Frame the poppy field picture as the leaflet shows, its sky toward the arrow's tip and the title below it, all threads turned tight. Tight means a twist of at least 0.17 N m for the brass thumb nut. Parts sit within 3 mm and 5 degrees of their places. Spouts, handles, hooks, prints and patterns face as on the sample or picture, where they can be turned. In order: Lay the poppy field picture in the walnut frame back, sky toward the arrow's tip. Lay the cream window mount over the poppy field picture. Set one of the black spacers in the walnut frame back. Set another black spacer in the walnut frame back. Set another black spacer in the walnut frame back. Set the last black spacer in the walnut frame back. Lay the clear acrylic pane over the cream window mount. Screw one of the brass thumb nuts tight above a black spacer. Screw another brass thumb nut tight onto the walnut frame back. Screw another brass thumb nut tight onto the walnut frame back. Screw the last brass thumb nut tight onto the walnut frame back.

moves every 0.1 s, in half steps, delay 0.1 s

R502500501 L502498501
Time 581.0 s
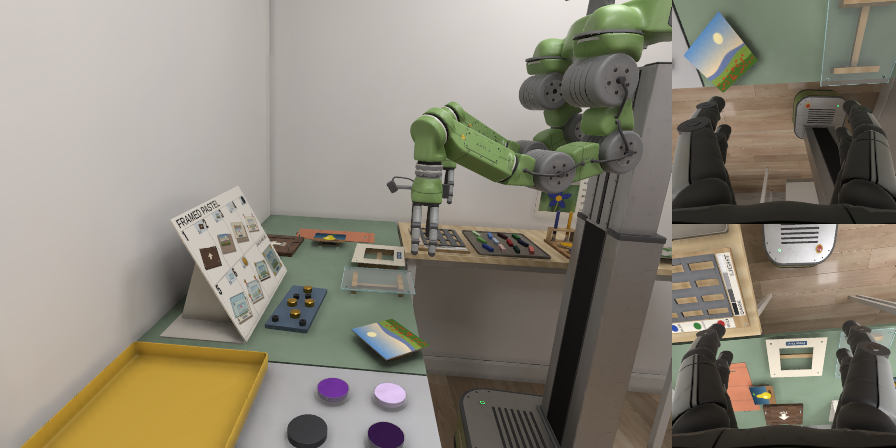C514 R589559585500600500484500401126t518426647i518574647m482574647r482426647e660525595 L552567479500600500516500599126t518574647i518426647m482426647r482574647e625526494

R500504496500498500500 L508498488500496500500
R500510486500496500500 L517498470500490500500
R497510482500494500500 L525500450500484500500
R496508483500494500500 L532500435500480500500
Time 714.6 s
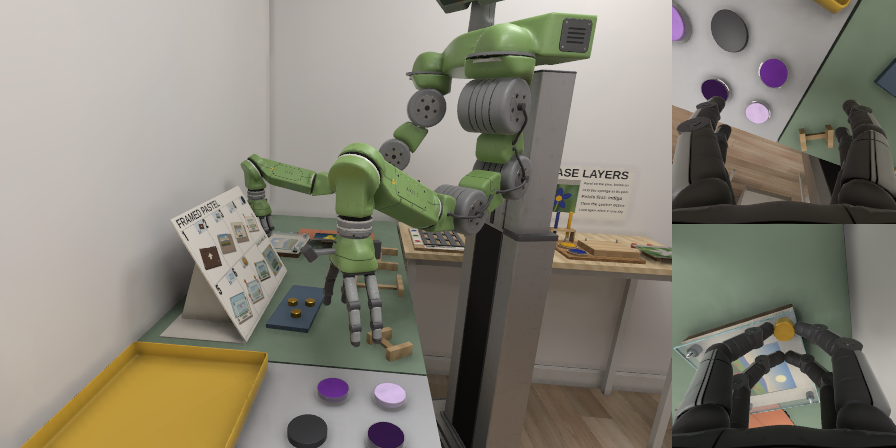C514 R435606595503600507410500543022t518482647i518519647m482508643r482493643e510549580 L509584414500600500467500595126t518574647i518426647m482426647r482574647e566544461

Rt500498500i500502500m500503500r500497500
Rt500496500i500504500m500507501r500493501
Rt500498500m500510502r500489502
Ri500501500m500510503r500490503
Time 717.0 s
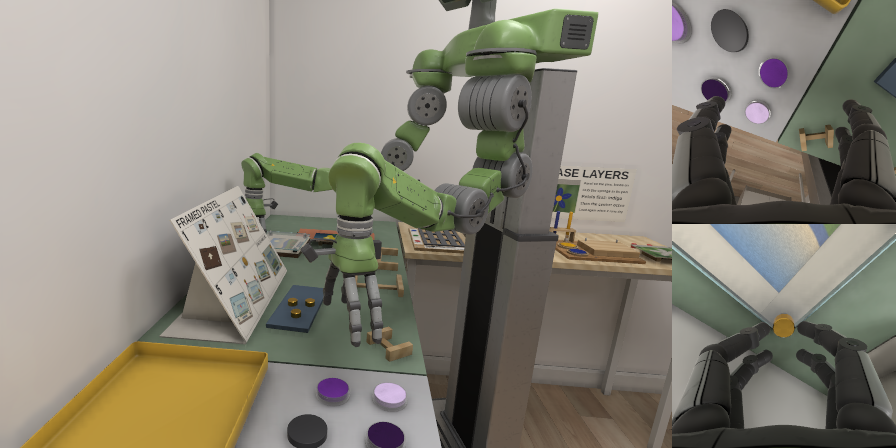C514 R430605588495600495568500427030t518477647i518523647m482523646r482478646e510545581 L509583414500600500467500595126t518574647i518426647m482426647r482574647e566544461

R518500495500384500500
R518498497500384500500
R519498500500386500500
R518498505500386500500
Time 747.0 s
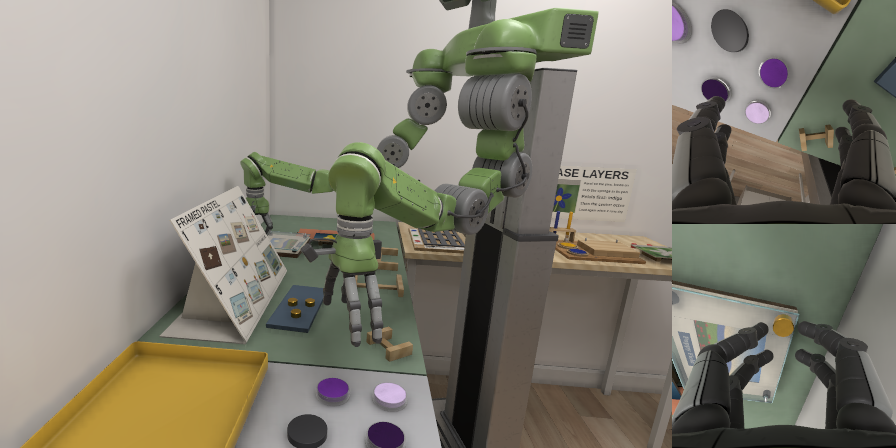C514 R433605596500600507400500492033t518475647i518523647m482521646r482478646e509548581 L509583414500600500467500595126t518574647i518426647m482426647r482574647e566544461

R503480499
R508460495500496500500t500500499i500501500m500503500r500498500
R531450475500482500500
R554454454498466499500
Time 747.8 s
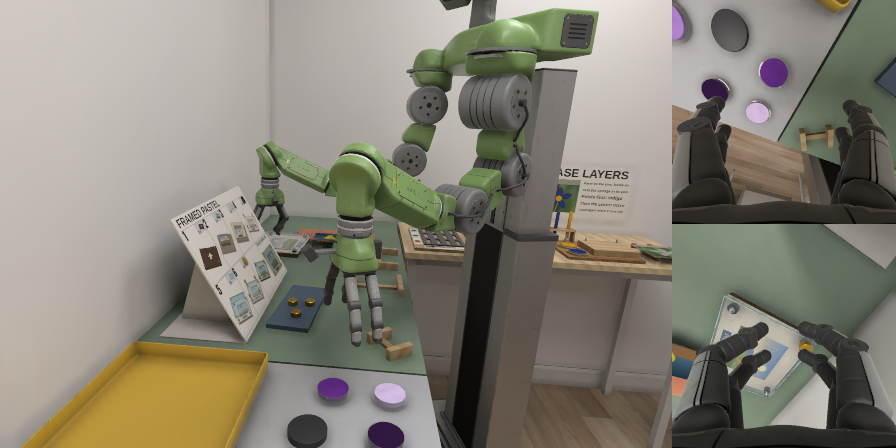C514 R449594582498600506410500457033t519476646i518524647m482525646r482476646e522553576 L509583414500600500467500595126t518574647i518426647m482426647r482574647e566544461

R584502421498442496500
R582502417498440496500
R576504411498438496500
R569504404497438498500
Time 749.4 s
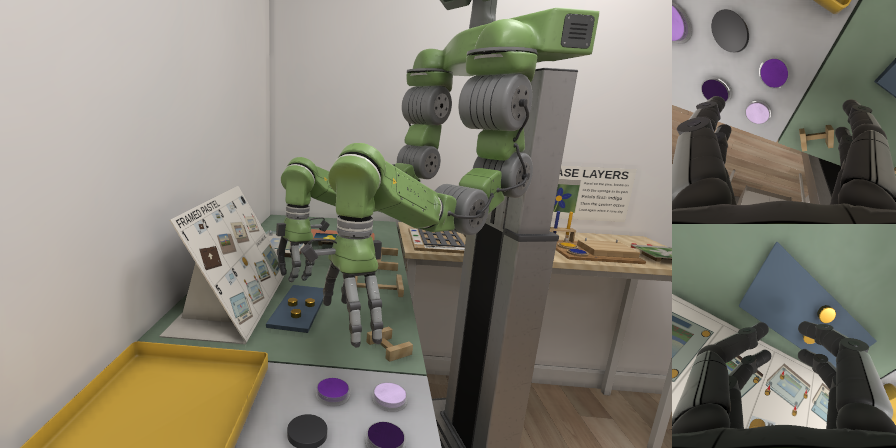C514 R475599497496600497555500416033t519476646i518524647m482525646r482476646e537555548 L509584414500600500467500595126t518574647i518426647m482426647r482574647e566544461

R490502439496468502500
R493500462498480503500
R496500483498490503500
R500500493
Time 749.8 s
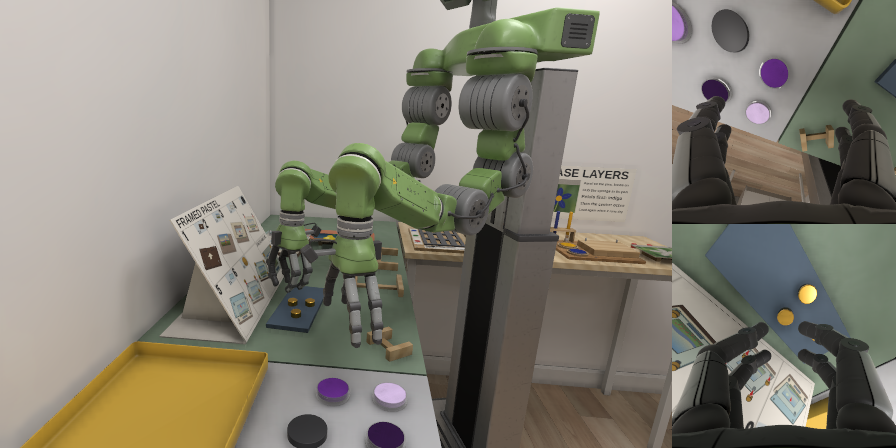C514 R473599485495600496571500429033t519476646i518524647m482525646r482476646e532551540 L509584414500600500467500595126t518574647i518426647m482426647r482574647e566544461

hold
hold
R501498503500498500500
hold
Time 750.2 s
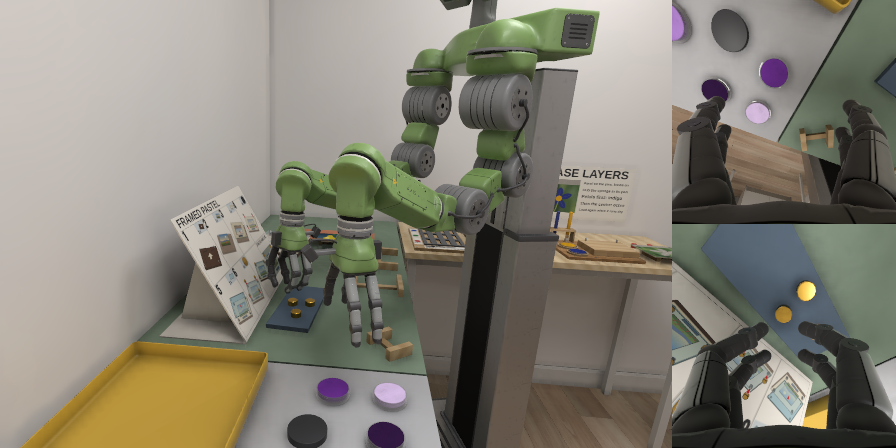C514 R473600484494600495571500430033t519476646i518524647m482525646r482476646e532551540 L509584414500600500467500595126t518574647i518426647m482426647r482574647e566544461

hold
hold
hold
R502500504
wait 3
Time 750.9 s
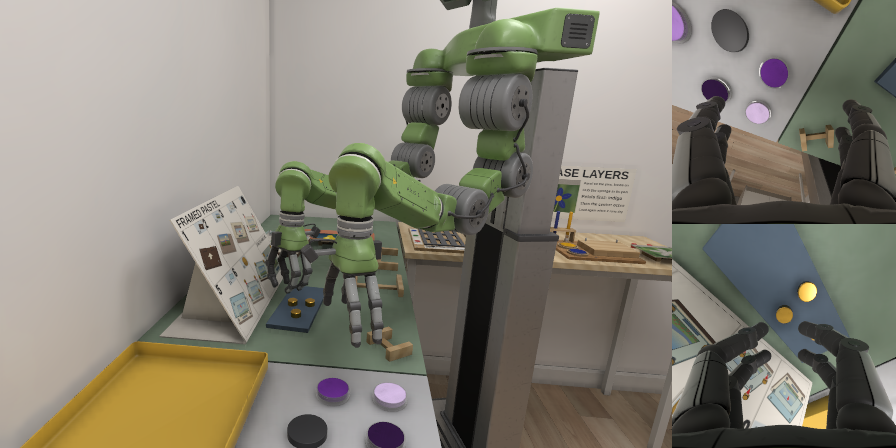C514 R473600484495600495572500430033t519476646i518524647m482525646r482476646e532551540 L509584414500600500467500595126t518574647i518426647m482426647r482574647e566544461

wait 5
R502516501
R502532501e502498504 Le498502499
R502540501
R502536501
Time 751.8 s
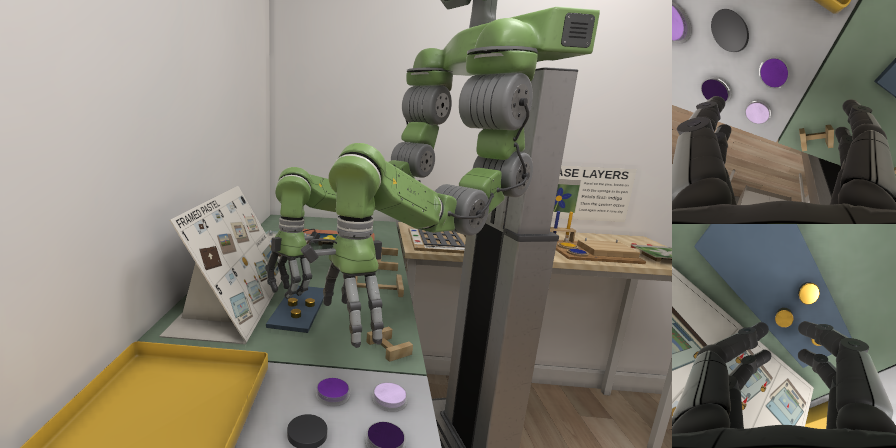C514 R473604484495600495572500430033t519476646i518524647m482525646r482476646e532551540 L509584414500600500467500595126t518574647i518426647m482426647r482574647e566544461

R502532504
R502522504
R502514504
R502506501
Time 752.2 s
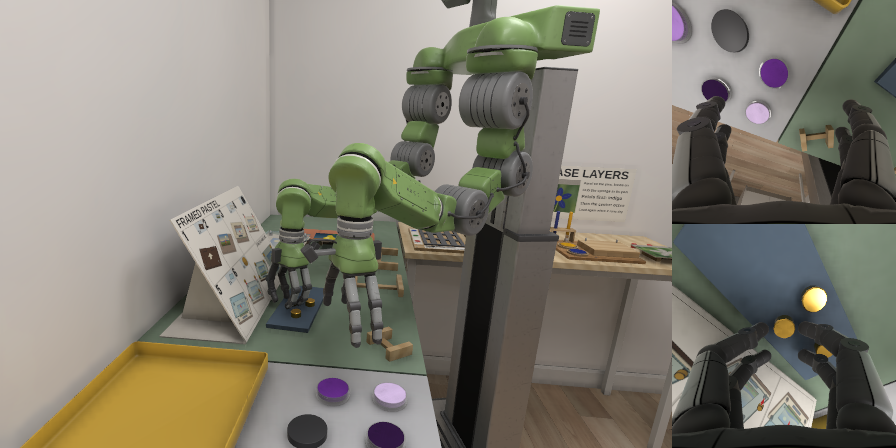C514 R473610484495600495572500430033t519476646i518524647m482525646r482476646e533552540 L509584414500600500467500595126t518574647i518426647m482426647r482574647e566544461

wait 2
Rt500502500i500497500m500498500r500502500
Rt500507500i500495500m500493500r500505500
Ri500495500m500490500
Ri500495500m500496500r500504500
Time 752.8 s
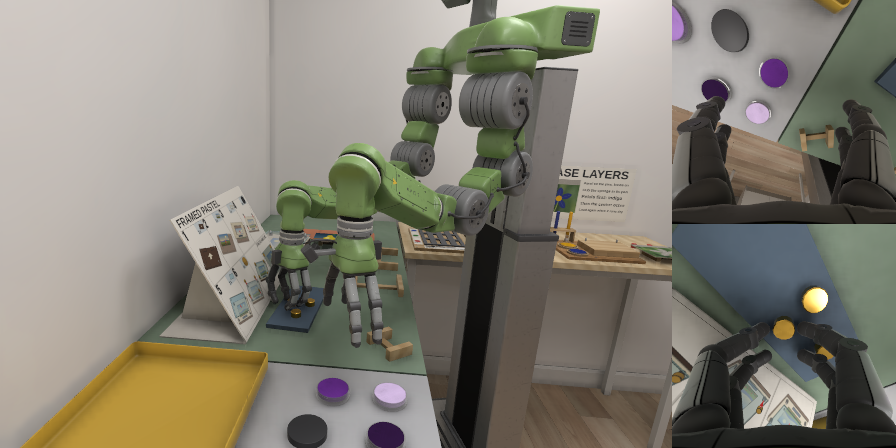C514 R473611484495600495572500430028t519478646i518522647m482523646r482478646e533553540 L509584414500600500467500595126t518574647i518426647m482426647r482574647e566544461

Rt500499500i500495500m500496500r500505500
Ri500500499
Rt500504499i500494498m500495499r500504499
Rt500510497i500489496m500490496r500509496
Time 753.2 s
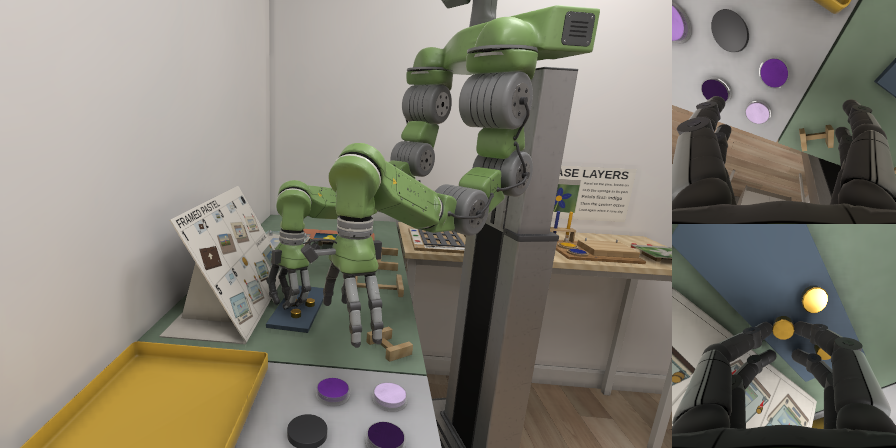C514 R473611484495600495572500430023t519480647i518519647m482516646r482483646e533553540 L509584414500600500467500595126t518574647i518426647m482426647r482574647e566544461

Rt500514495i500484494m500485494r500513494
Rt500512496i500484494m500489495
Rt500512496i500483494m500493498r500507498
Rm500495498
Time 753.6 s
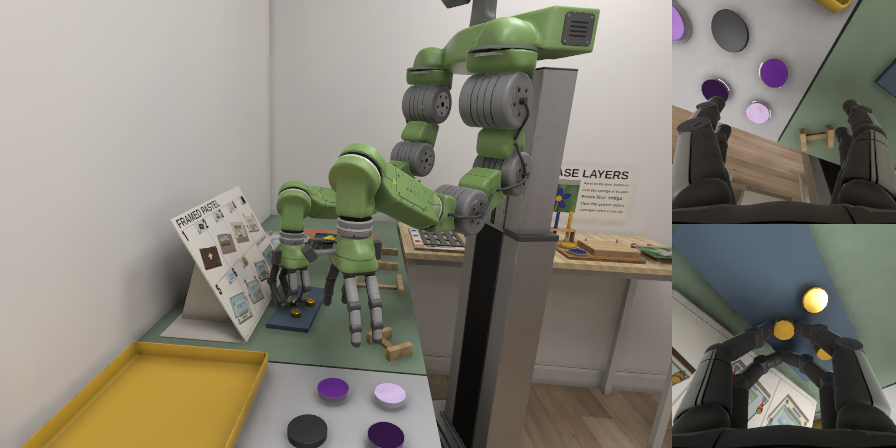C514 R473611484495600495572500430020t519483646i518518646m482505642r482493642e533553540 L509584414500600500467500595126t518574647i518426647m482426647r482574647e566544461

hold
R501496503
R501480503
R501460503
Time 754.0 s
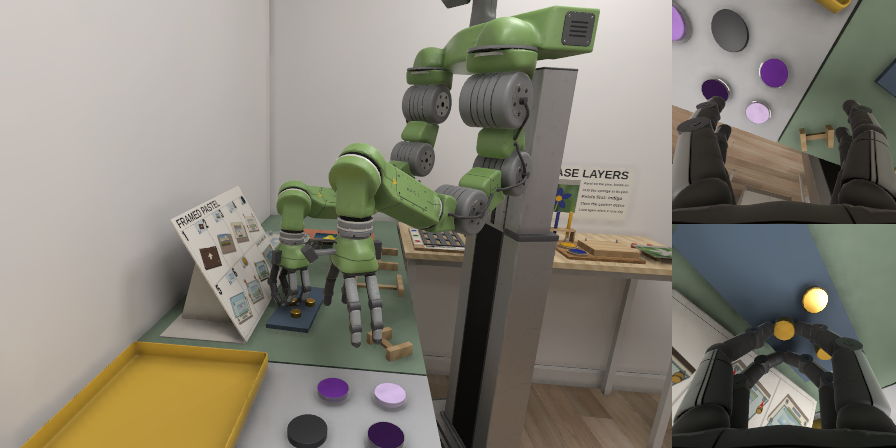C514 R473611484495600495572500431019t519483646i518518646m482505643r482493643e533553540 L509584414500600500467500595126t518574647i518426647m482426647r482574647e566544461

R501446506
R502442511500496500500
R500442529500488500500
R499452549503478499500
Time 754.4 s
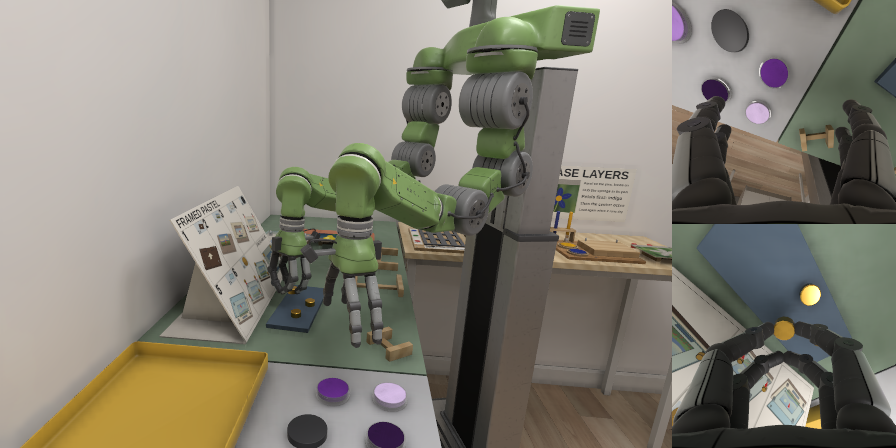C514 R473601485494600494573500431019t519483646i518518646m482505643r482493643e533551541 L509584414500600500467500595126t518574647i518426647m482426647r482574647e566544461

R497470582503464499500i500484494m500496498r500504498
R497488605504454498500
R496498617504448498500
R495498618504446500500
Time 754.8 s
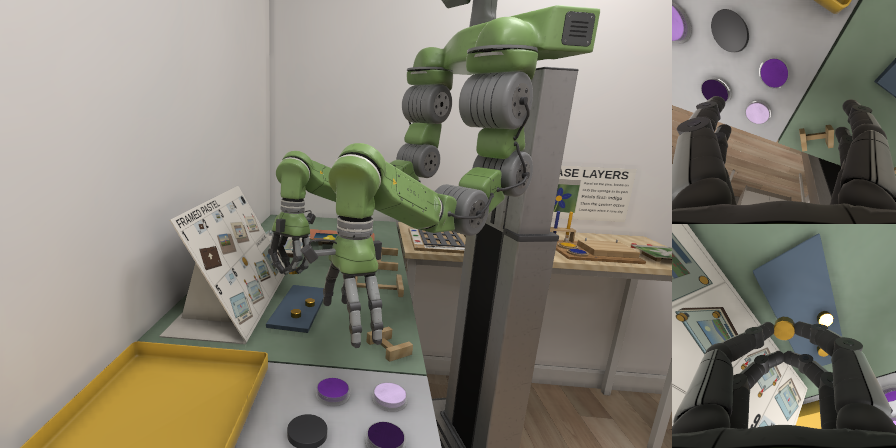C514 R472595500496600495586501450019t519483646i518518646m482505643r482493643e535551548 L509584414500600500467500595126t518574647i518426647m482426647r482574647e566544461

R497500619504446500500
R497500619506446499500
R495500618504444498500
R491500621504444498500
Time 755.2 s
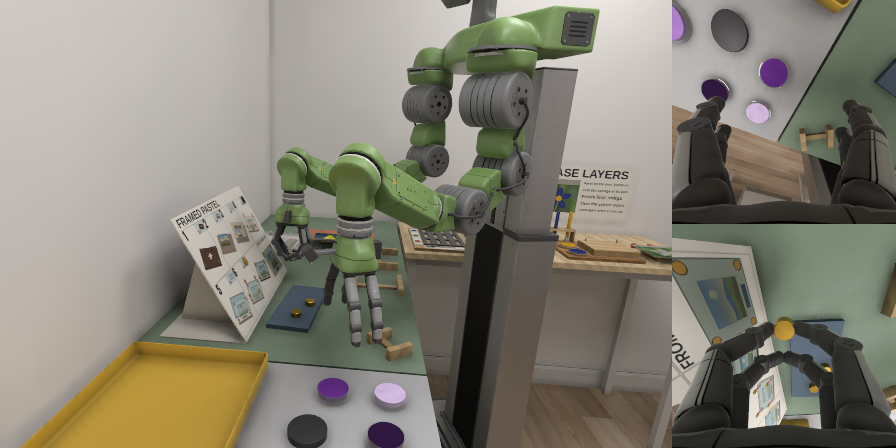C514 R471594524498600496599502486019t519483646i518518646m482505643r482493643e540551559 L509584414500600500467500595126t518574647i518426647m482426647r482574647e566544461

R490502619503446499500
R488502618503446499500
R485502619503444499500
R484502618503444499500
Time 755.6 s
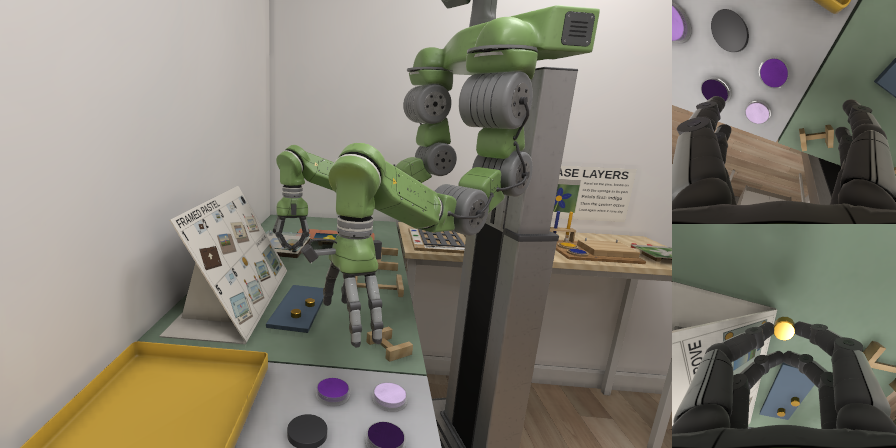C514 R469595548500600496597501525019t519483646i518518646m482505643r482493643e542549567 L509584414500600500467500595126t518574647i518426647m482426647r482574647e566544461

R482502617503446499500
R477502616503446499500
R476502615501444498500
R473504616501444498500
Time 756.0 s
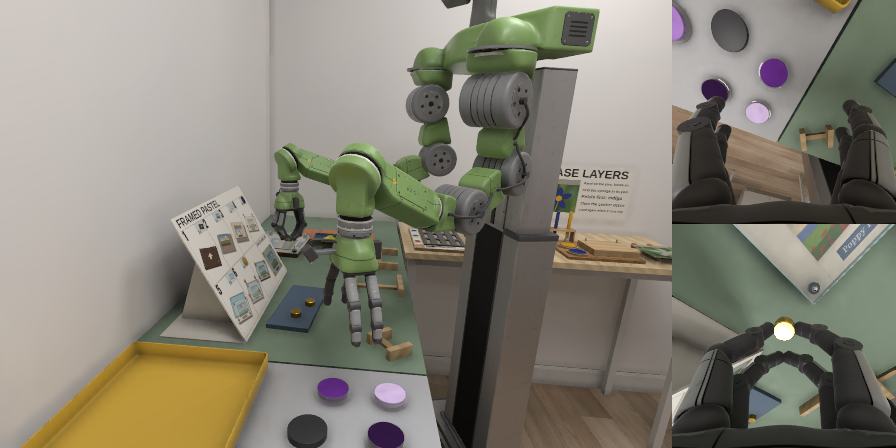C514 R464595572502600497580500560019t519483646i518518646m482505643r482493643e539545573 L509584414500600500467500595126t518574647i518426647m482426647r482574647e566544461

R470504614501446498500
R468504613500446500500
R468502613500446500500
R468502613500446500500
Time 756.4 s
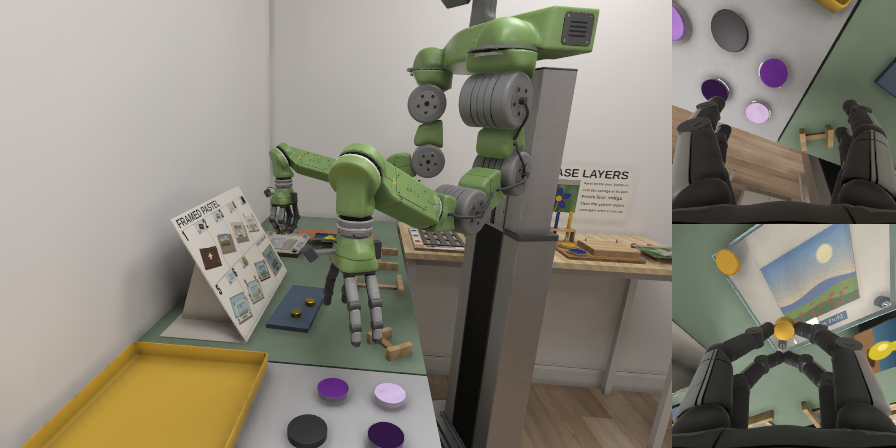C514 R458596595505600498552499586019t519483646i518518646m482505643r482493643e530540581 L509584414500600500467500595126t518574647i518426647m482426647r482574647e566544461

R466502611500444500500
R466504609500446500500
R468502601500450500500
R473502590500456500500
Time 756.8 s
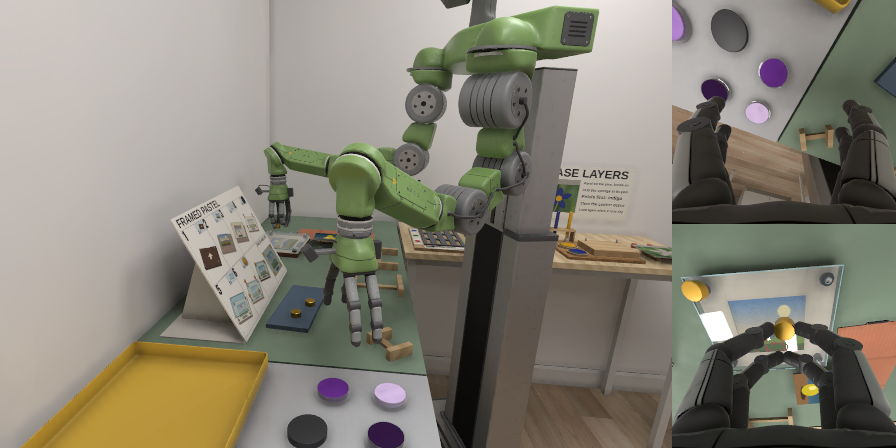C514 R451598619507600499515500599019t519483646i518518646m482505643r482493643e519533592 L509583414500600500467500595126t518574647i518426647m482426647r482574647e566544461

R480500564500468500500
R490498538502480501500
R494498517502490501500
R498498506502496501500
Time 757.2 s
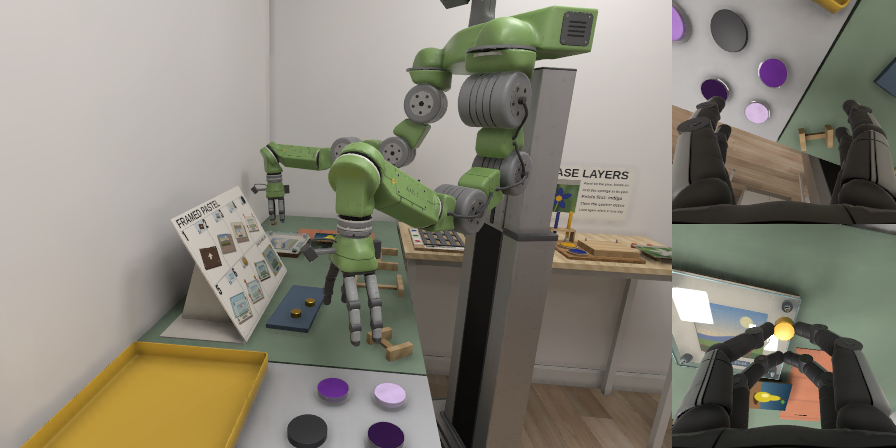C514 R446598633508600500491501600019t519483646i518518646m482505643r482493643e511527600 L509583414500600500467500595126t518574647i518426647m482426647r482574647e566544461

R499498502502498501500
hold
hold
hold
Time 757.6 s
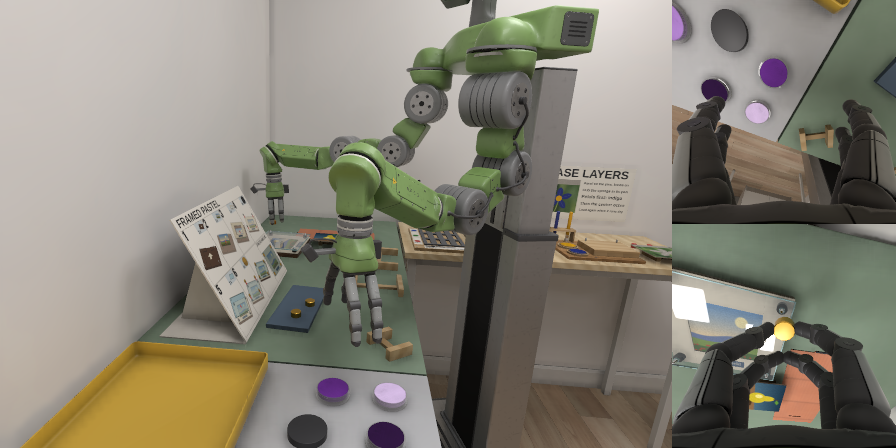C514 R445598634508600501489500599019t519483646i518518646m482505643r482493643e510527601 L509583414500600500467500595126t518574647i518426647m482426647r482574647e566544461

hold
hold
R504496498
R503496495
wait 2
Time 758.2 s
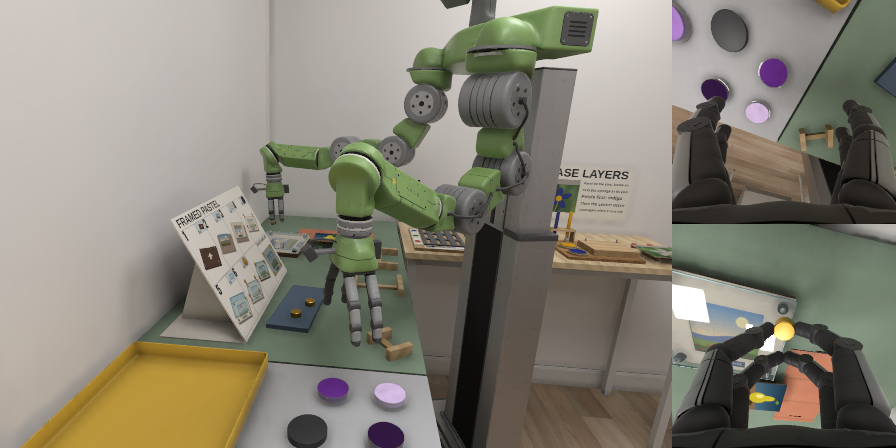C514 R446598634508600501489500599019t519483646i518518646m482505643r482493643e510527600 L509583414500600500467500595126t518574647i518426647m482426647r482574647e566544461

R503498499
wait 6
R497508498
R493520496
R493524496
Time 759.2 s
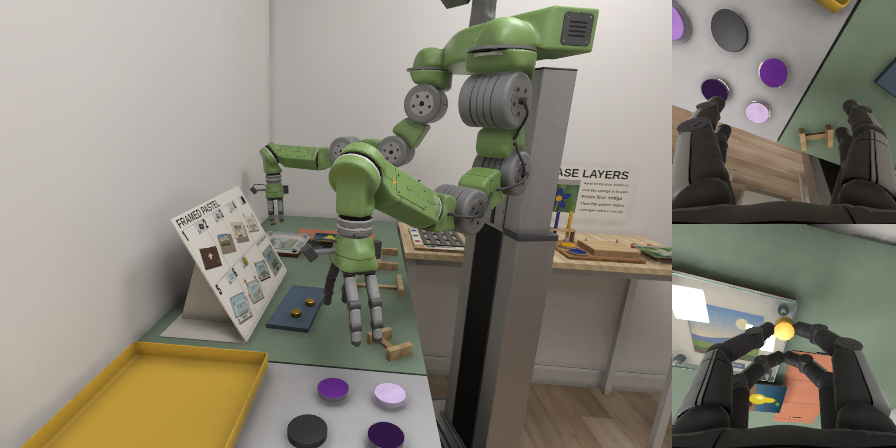C514 R445599634508600501489500599019t519483646i518518646m482505643r482493643e510527600 L509583414500600500467500595126t518574647i518426647m482426647r482574647e566544461

R495522497i500485495
R497516498
R501512498
R501506498
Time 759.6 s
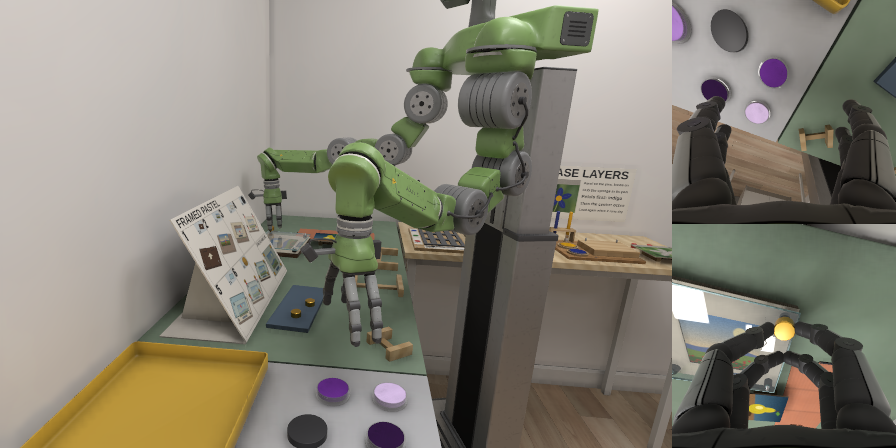C514 R444604633508600501489500599019t519483646i518518646m482505643r482493643e508528601 L509583414500600500467500595126t518574647i518426647m482426647r482574647e566544461

R503506499
R503506499
hold
R503500499m500497499r500503499
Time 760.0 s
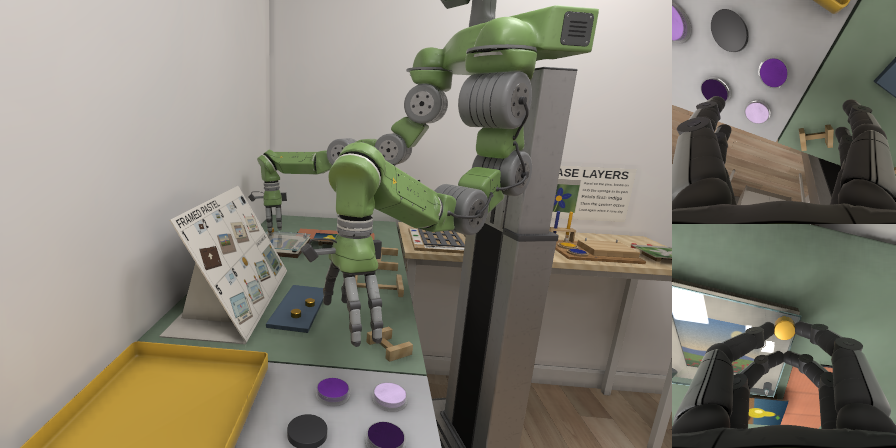C514 R443606633508600501489500599019t519483646i518519647m482505643r482493643e508529601 L509583414500600500467500595126t518574647i518426647m482426647r482574647e566544461

Rt500510496
Ri500485495
hold
R503500499500504500500
R502498497500524500500
R503498492500552500500
R500498488500582500500
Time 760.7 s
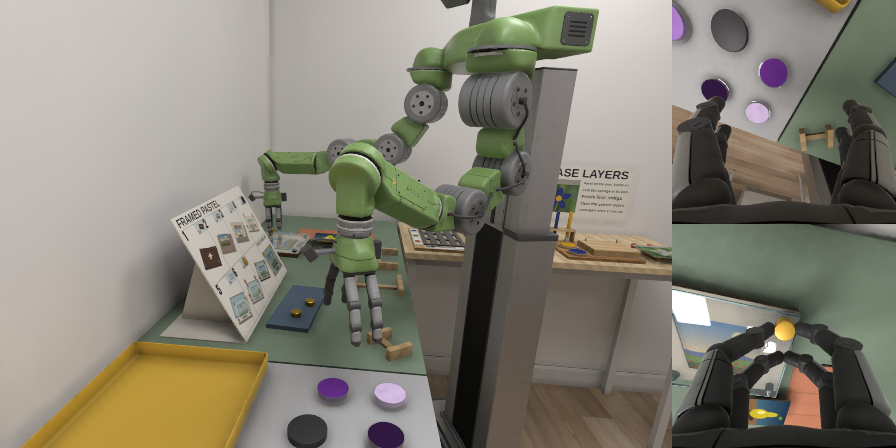C514 R443606633507600500496500600019t519484646i518519647m482506643r482493643e508529601 L509583414500600500467500595126t518574647i518426647m482426647r482574647e566544461

R497498486500604500500t500506498i500490498m500502501r500498501
R494498487500614500500t500505498i500492498m500503501r500497501
R493498488500616500500t500506498i500490497m500501500r500498500
R490498489500616500500t500507497i500488496m500499499r500501499
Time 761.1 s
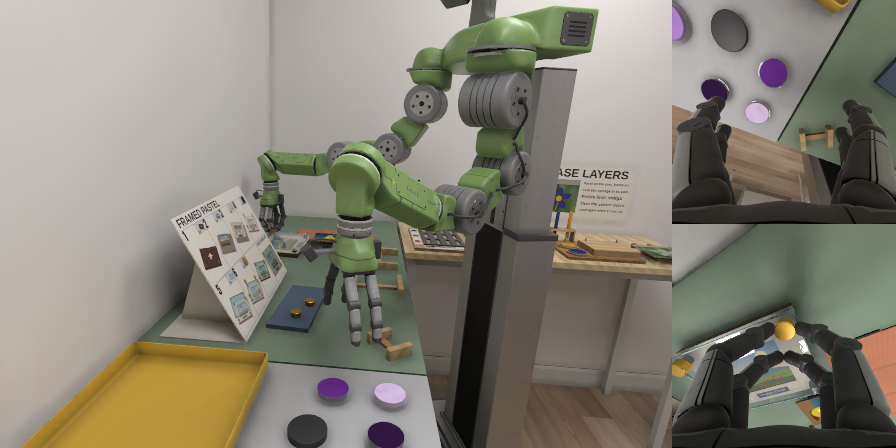C514 R442606630506600496559500581020t519483646i518519647m482507644r482491644e508532601 L509583414500600500467500595126t518574647i518426647m482426647r482574647e566544461

R488500492500616500500t500509497i500487496m500497499r500503499
R488498497500616500500t500510496i500486495m500496498r500504498
R487498499500618500500m500497499r500503499
R487498501500618500500
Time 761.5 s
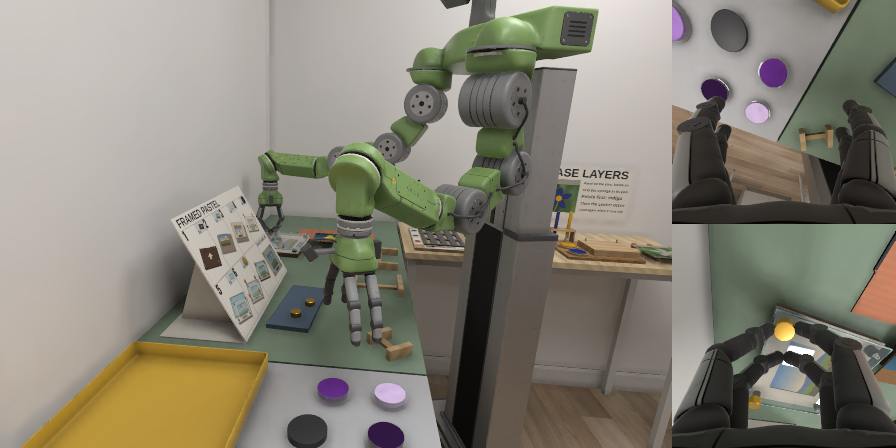C514 R440606629501600493599500511019t519483646i518519647m482506643r482492643e509535601 L509583414500600500467500595126t518574647i518426647m482426647r482574647e566544461

R488498504500616500500
R490498508500616500500
R492498509500616500500
R494498513502618501500
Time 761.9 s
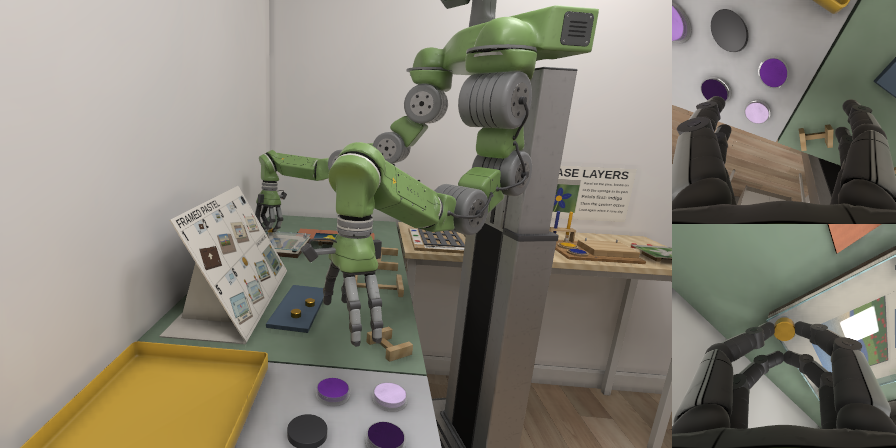C514 R437606630495600494575500434019t519484646i518518647m482506643r482492643e509538601 L509583414500600500467500595126t518574647i518426647m482426647r482574647e566544461

R497496512502616501500
R500498514500616500500
R503498514500618500500
R507498514500618500500
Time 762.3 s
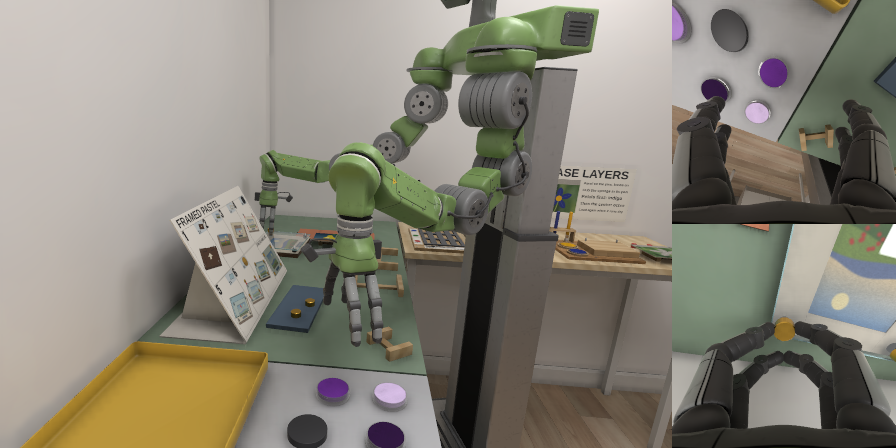C514 R435606633493600500502500400019t519484646i518519647m482506643r482492643e510540600 L509583414500600500467500595126t518574647i518426647m482426647r482574647e566544461

R509498513500616500500
R511496512500616500500
R513496509500616500500
R516498505502616501500
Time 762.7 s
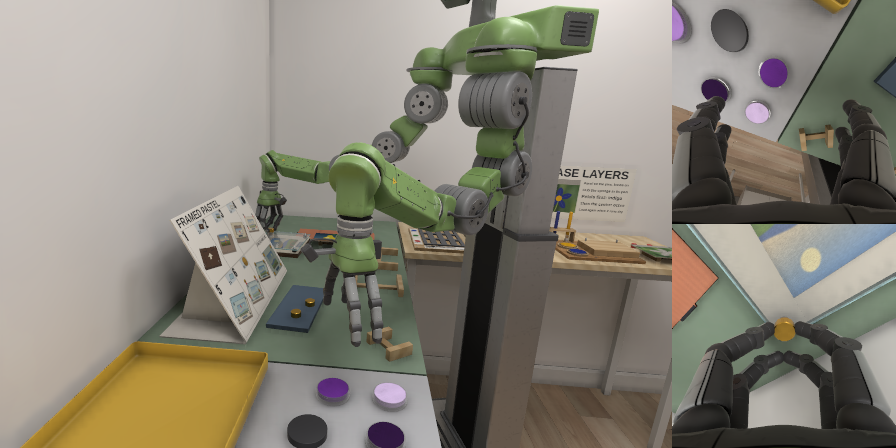C514 R437606636495600505428500431019t519484646i518519647m482506643r482492643e510541600 L509583414500600500467500595126t518574647i518426647m482426647r482574647e566544461

R517498504500616500500
R519498500500618500500
R518498497500616500500
R516498494500606500500
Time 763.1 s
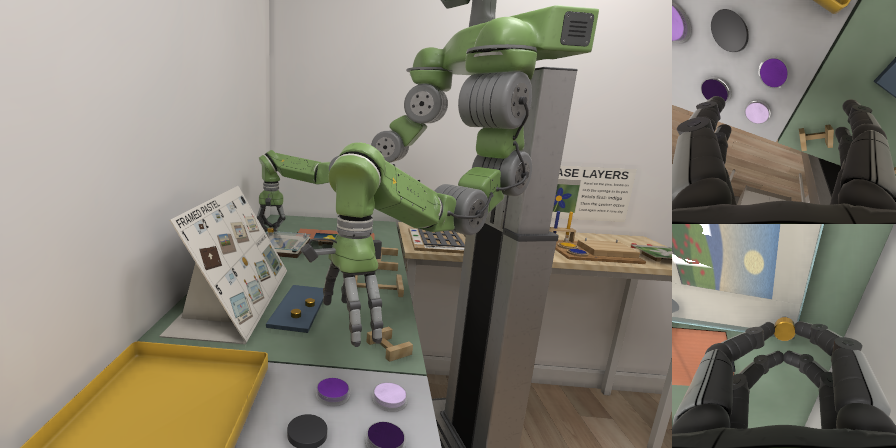C514 R440606637500600507400500507019t519484646i518519647m482506643r482492643e510542600 L509583414500600500467500595126t518574647i518426647m482426647r482574647e566544461

R513496491500594500500t500507497i500489496m500498499r500502499
R509494494500564500500t500502499i500496499m500499500r500501500
R507494497500534500500t500499500i500501500m500501500r500499500
R504494498500514500500t500499500i500501500m500502500r500498500
